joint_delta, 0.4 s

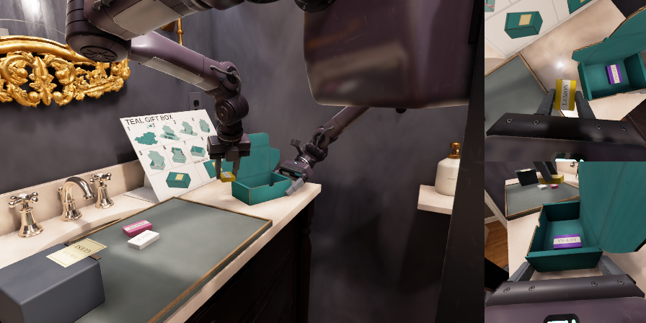R joints 62 27 -110 39 -19 64 -145, 559 -125 15, -7 87 -49, 100 8 0, 106. L joints 80 34 -102 103 -59 -32 -39, 517 84 109, 41 -8 -91, -19 -98 0, 39. Torso joints 914. Base. Camera -221 409 344, 86 -44 -24, -46 -89 -3

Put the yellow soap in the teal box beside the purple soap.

R500501500501500499500497 L470267541298387468705497 B500500500
